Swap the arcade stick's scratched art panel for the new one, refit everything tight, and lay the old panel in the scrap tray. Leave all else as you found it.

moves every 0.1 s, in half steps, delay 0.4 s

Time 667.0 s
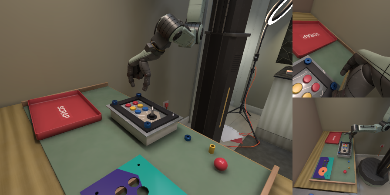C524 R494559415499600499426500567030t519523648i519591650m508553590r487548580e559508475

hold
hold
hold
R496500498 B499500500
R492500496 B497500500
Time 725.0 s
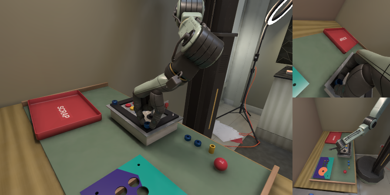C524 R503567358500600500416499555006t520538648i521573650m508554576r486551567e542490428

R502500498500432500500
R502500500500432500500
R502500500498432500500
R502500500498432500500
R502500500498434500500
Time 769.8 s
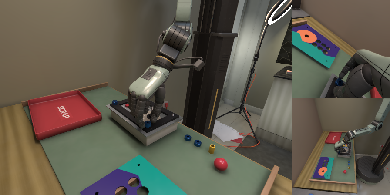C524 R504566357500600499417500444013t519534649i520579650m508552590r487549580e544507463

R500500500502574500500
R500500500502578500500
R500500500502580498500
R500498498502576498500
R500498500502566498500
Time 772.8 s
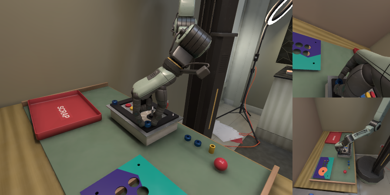C524 R504566357500600501404500472006t520539648i521574650m508553577r486550569e544504455

R500500500500444500500
R500500500500446498500
R500500500500446498500
R500500500500448500500
R500500500498448500500
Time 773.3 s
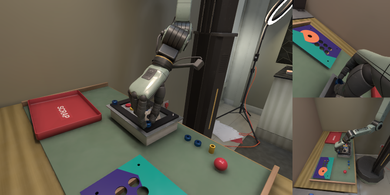C524 R504566357499600500435500424006t520539649i521574650m508554575r486551567e543508466

R500500500500448498500
R498500500500448498500
R498500500500446500500
R500500500500444500500
R500500500500440500500
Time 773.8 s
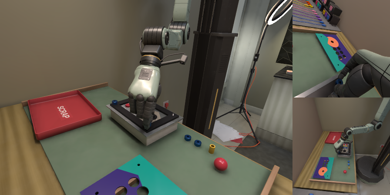C524 R504566358500600500485500401006t519539649i521574650m508554575r486551567e540507467

R500500500500438500500
R500500498502436498500
R500500498502434498500
R500500498502432500500
R500500500502432500500
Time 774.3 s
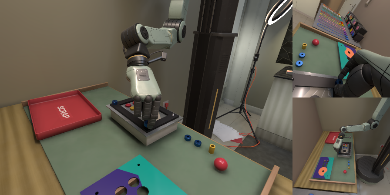C524 R504566358499600499535499406007t520538649i521574650m508554575r486551567e532504459

R500500500502432500500
R500500498502436500500
R500500498502448500500
R502500500502464500500
R502500500502482500500
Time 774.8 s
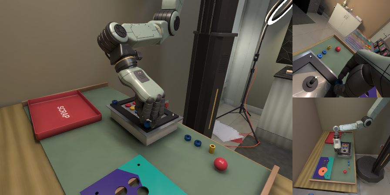C524 R503566357500600499587500451007t520538649i521574650m508554575r486551567e520494442

R502500500502494500500
hold
hold
R502500500502502500500t500509498i501493498
R502500500502506500500t500502500i500498500
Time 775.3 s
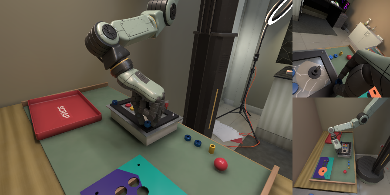C524 R503566357500600499596499472007t521538649i521574650m508554575r486551567e515487432

R502500500500512500500t500499500i500501500
R500500500500522502500
R500500500500542502500i500501500
R500502502500560500500t500499500i500501500
R500502502500568500500t500497500i499504500
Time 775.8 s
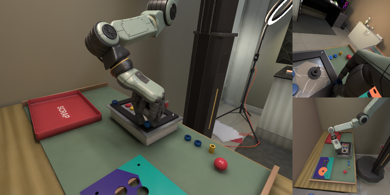C524 R504566357500600500594500465009t521536649i521575650m508554575r486551567e516488434

R500502502500574500500t500496500i499503500
R502500502500574500500t500497500
R502500502498570500500t500499500m500499506r500498505
R500500500498564502500t499501500m500499505r500497508
R500502500500562502500i500501500m500499509r500498509
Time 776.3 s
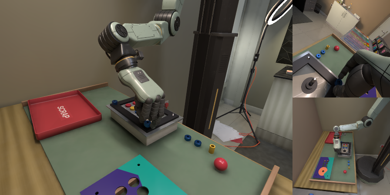C524 R504566357500600501557500418014t521533649i521578650m508554575r486551567e525500450

R500502500500560500500m500500505r500499507
R500502500500554500500m500500503
R500500502500552502500m500500503r500500503
R500500500500552502500
R500502500500552502500
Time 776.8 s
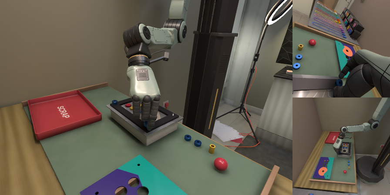C524 R504566357501600500505500400014t520533649i520579650m508552584r487549577e536506463

R500500500500552502500m500500503
R502500500500552502500
R502500500500552500500m500500503
R500500500500552500500
R500502500500554500500
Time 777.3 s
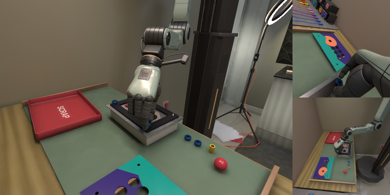C524 R504566357500600500452500413014t520533649i521579650m508552588r486549580e542508468

R500502500500558500500
R500500498502558500500
R500498498502562500500
R500500500502568500500
R500500500502572500500
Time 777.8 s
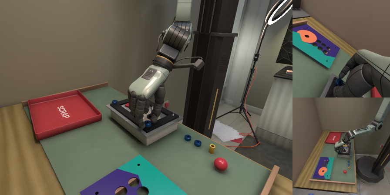C524 R504566358500600499414500449014t520533649i521579650m508552590r486549580e544507463

R500500498502574500500
R502500498502578500500
R502500500502580500500
R500498500502574498500
R500498500502566498500
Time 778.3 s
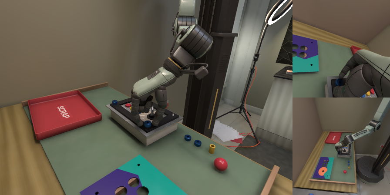C524 R503566357500600499400500507014t520533649i521579650m508552590r486549580e544501445

R500498502502542498500
R500498502502516498500
hold
hold
R500500500500498500500t500503500i500498500
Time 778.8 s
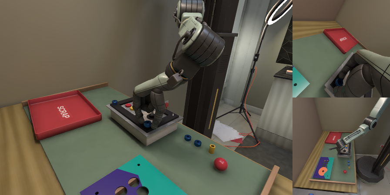C524 R504566357500600500424500565014t520533649i521579650m508552590r486549580e541487424

Rt500507500i501495500
R500502500500498500500i501494500
R500500500500496500500t500507500i501494500
R500500502500490500500t500503499i500498499
R500500502500486500500t500507498i500494498m500500498r500500499
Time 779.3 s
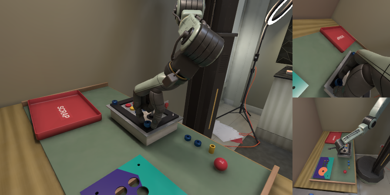C524 R504566357500600500424500565010t520536649i521578650m508552590r486549580e541487423

R500500500500478500500t500510496i501491497m500499496r500500496
R500500500500470500500t500512496i501489497
R500500502500460500500i502489497m500500496r500500496
R500500502498450500500m500500496r500500497
R500500502498442500500m500500496r500500497
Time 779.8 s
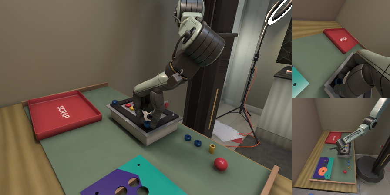C524 R504566357500600500416500555006t520539649i521575650m508552588r486549578e542490427

R500500500500436500500m500500496r500501497
R500500500500434500500m500500496r500501497
R500500500498434500500
R498500500498434500500m500500497r500501497
R500500500498434500500
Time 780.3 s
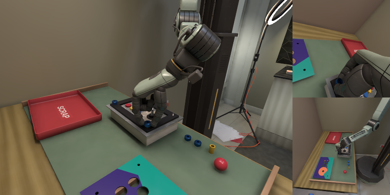C524 R504566357500600501400500508005t520540649i521575650m509552582r487549573e544500444

R500500500498436500500m500501498r500501497
R500500500498438498500
R498500500498442498500
R498500500498446500500m500502498r500501499
R500500500498446500500
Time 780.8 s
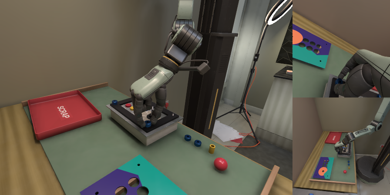C524 R504566358500600501418500442005t519539649i521575650m509552577r486551568e544506461

R500500500500446498500
R500500500500448498500
R500500500500450500500
R500500500500450500500
R500500500500448498500
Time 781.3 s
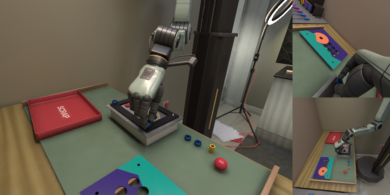C524 R504566358500600500459500409006t519539649i521575650m509554575r486552567e542508468

R498500500500446498500
R498500498500442500500
R500500498500440500500
R500498500500438498500
R500498500500434498500
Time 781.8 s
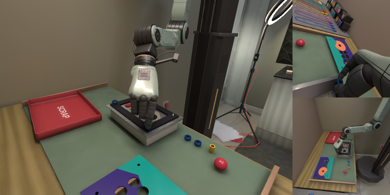C524 R504566358500600500508500400006t519539649i521575650m509555575r486552567e537506464

R500498498500434500500t502511497
R500498498502434500500
R500496500502434500500
R500496500502432500500
R500498500502438500500
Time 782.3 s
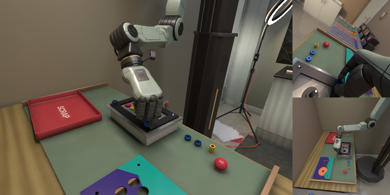C524 R503566358500600499565500424007t519539649i521574650m509554575r486552567e527501452

R500498500502452500500
R500498502502468500500
R502494502502484500500
R502492502
R500492500500500500500
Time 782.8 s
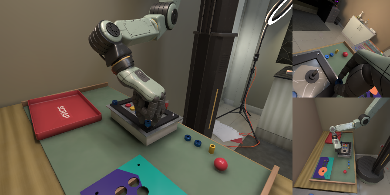C524 R503565357500600500594500466007t519539649i521574650m509554575r486552567e517489435

R500494500
hold
hold
hold
R500494500
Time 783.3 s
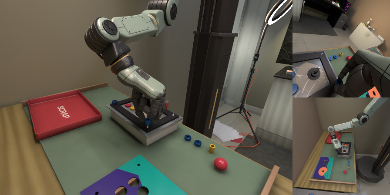C524 R504563357500600500596500473007t519539649i521574650m509554575r486552567e516487433

R500490500500502500500
R504490498500506500500
R512490494500514500500
R525490485500538500500
R539492479500562500500
R543496476500570500500t503512497
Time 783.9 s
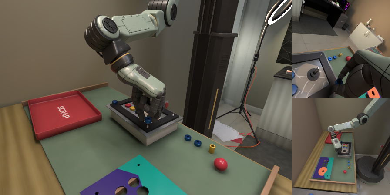C524 R504562357500600500596500471007t519539649i521574650m509554575r486552567e516488434

R541500478498570500500
R537504479498570500500
R529508481498566500500
R523514485498560500500
R522518487498558500500t500511497
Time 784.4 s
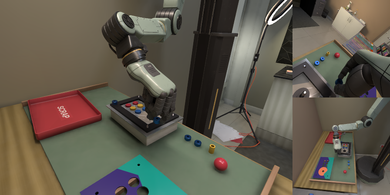C524 R512560352500600501572501431006t520539649i521574650m509554575r486552567e528499447

R520520489498556500500
R514522491498552502500
R510526494500548502500
R508526496500548502500
R508524496498548502500
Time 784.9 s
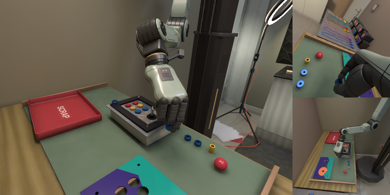C524 R521564348501600500515500401006t521539649i521574650m509554575r486552567e539505458

R508528498498548502500
R506530498500548500500
R504530498500548500500
R502532498500548502500
R500536500500550502500
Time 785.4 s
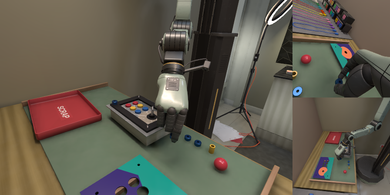C524 R523570346500600500473500404006t520539649i521574650m509554575r486552567e544506461

R500534498500546500500
R502528500500534500500
R500516500500520500500
hold
R500500500
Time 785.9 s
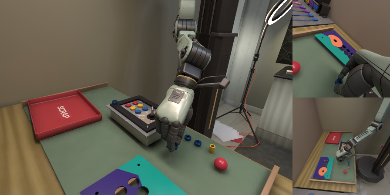C524 R523581346500600500430500429006t520539649i521574650m509554575r486552567e547504454

hold
hold
Rt500506499i500494499
Rt500501500i500499500
Rt500499500i500501500
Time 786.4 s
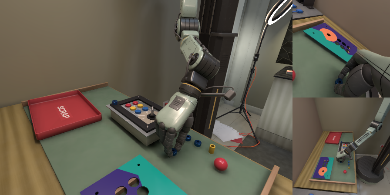C524 R523583346500600500424500435006t520539649i521574650m509554575r486552567e547504452

hold
Rt500499500i500501500
Rt500499500
Rt500495500i499504500
Rt500491499i499507499m500499506r500498505
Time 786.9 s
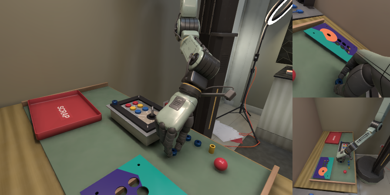C524 R523583346500600500424500435009t520538649i521576650m509554575r486552567e547504452

Rt500489499i499510499m500499505r500497508
Rt499490500i499509500m499499510r500498509
Rt500494500m499499509r500499507
Rm499500507r500500505
Rt500499500m500500503
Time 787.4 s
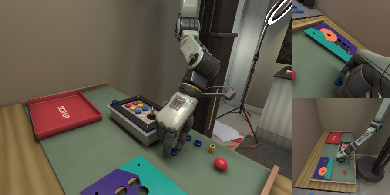C524 R523583346500600500424500435022t520528648i520585650m509553580r487549573e547504452

Rm500500502r500500502
hold
R500498500
R500488500500502500500
R500472502
R500452502500508500500
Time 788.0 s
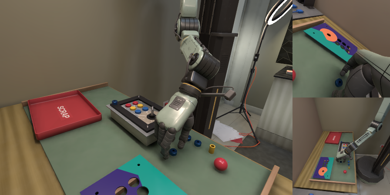C524 R523583346500600500424500435028t520523649i520589650m508552589r486549580e547504452

R496428504500522500500
R486414513500534500500
R475414525500542500500
R459426540502548500500
R444450554502552500500
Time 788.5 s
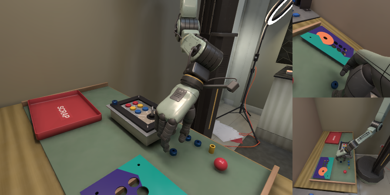C524 R523569347500600499416500445028t519523649i520589650m508552589r486549580e548504453

R432472565502556502500
R427490571502562500500
R423498575502564500500
R421500577504566502500
R421500577504566502500
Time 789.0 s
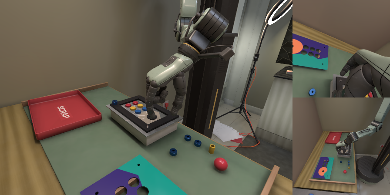C524 R511555358500600499401500485028t519523649i520589650m508552589r486549580e546504453

R421500577502562500500
R419502577502560500500
R419504579502556502500
R427508571502546502500
R446514554502534500500
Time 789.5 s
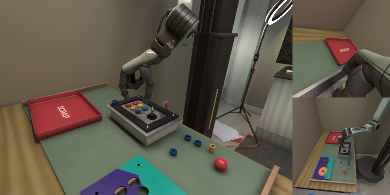C524 R487555381501600499413501549028t519523649i520589650m508552589r486549580e540503453

R465516533502520500500
R483514517502510502500
R494512506502506502500
R498510500500504502500
R500508500500502500500
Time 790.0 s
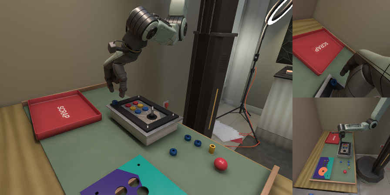C524 R472557395501600499433501574028t519523649i520589650m508552589r486549580e533503453

hold
hold
R498510500500506500500t500501500i500497500
R498522498500512500500t500505500i500494500
R498526500500512500500i500494500
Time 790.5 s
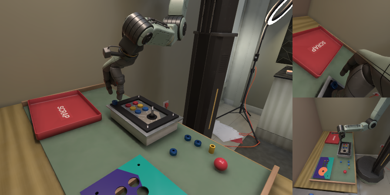C524 R472560396500600500436500577028t519523649i520589650m508552589r486549580e532502453

R500526502500510500500t500505500i501493500
R500520500500508500500t500504500i501493500
R500512500t500504500i501493500
Rt500504500i501493500
Rt500504500i501493500
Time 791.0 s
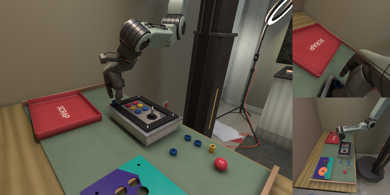C524 R471566396500600500443500582020t520529649i520582650m508552589r486549580e530501450

Rt500504500i501494500
Rt500504500i500499499
Rt500504500
R500500498t499505500
Rt499500500
